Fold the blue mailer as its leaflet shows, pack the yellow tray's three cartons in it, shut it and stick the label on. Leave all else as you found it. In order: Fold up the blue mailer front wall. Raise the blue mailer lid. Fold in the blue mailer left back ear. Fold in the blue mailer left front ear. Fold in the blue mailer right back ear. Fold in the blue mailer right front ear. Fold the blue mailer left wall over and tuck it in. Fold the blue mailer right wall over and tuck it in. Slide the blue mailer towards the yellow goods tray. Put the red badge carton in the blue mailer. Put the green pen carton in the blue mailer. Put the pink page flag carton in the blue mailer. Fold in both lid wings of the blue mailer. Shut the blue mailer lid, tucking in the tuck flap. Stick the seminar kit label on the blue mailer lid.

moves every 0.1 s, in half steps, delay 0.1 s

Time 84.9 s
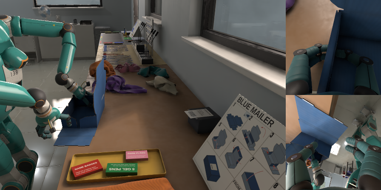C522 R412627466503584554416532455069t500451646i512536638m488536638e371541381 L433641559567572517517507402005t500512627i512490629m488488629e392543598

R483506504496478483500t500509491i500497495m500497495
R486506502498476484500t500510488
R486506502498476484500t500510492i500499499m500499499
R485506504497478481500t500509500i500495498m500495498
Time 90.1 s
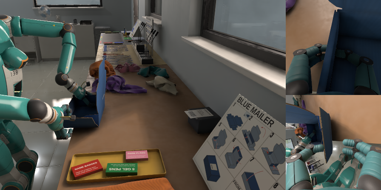C522 R428620463517560578502579439033t500475630i512525630m488525630e363552379 L433641559567572518518508402005t500512627i512490629m488489629e392543598

R510538499514498500500t500501499i500499500m500499500
R500536512510500499500t500497500i500498500m500498500
R501520522506500499500t500499500i500498500m500498500
R501494535504502499500t500502500
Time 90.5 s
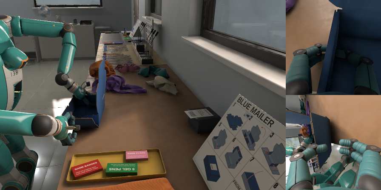C522 R429626465517553583503584446026t500477629i512520630m488520630e362562381 L433641559567572518518508402005t500512627i512490629m488489629e392543598

R503474547504504499500t500503499
R506472559504506499500t500508497i500494498m500494498
R509482564505506497500t500511495i500491496m500491496e528496514
R516496559505508495500t500508496i500493497m500493497e528508518
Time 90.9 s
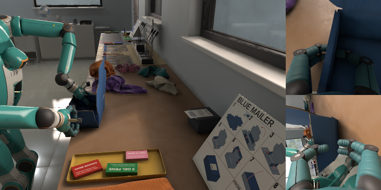C522 R431621478521550584503586449013t500485627i512515628m488514629e367562383 L433641559567572518518508402005t500512627i512490629m488489629e392543598

R518508545505508497500t500496503i500504502m500504502
R510510526502504498500t500491505
R507502509t500490506
Rt500493503i500502501
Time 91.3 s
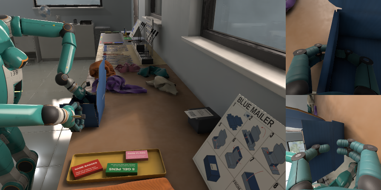C522 R433622484525548584503587450020t500480630i512517630m488517630e370564386 L433641559567572517518507402005t500512627i512490629m488489629e392543598

Rt500496502
hold
Rt500500501
Rt500501499
R502502498t500502499
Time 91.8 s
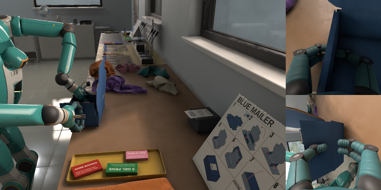C522 R433622484525548584503587450024t500477632i512518630m488518630e370564386 L433641559567572517517507402005t500512627i512490629m488489629e392543598

hold
Rt500502499
Rt500502499
Rt500502499
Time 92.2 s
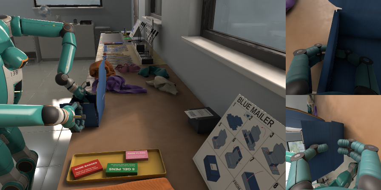C522 R433622484525548584503587450022t500479630i512518630m488518630e369564386 L433641559567572517518507402005t500512627i512490629m488489629e392543598

R505502511500504500500t500492499i500509500m500509500
R512506528501506496500t500485499i500513500m500513500
R516510543499506494500t500483499
R515510549494504497500t500487500
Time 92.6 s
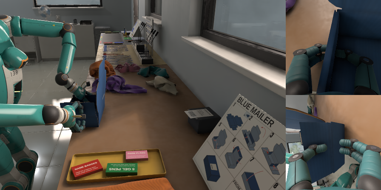C522 R435623488528547584503587450039t500471629i512527630m488527631e373565389 L433641559567572517518507402005t500512627i512490629m488489629e392543598

R512508544490502501500t500492500
R507510537486500500500
R502512531486500500500t500499501
R495514534488500502500t500500503
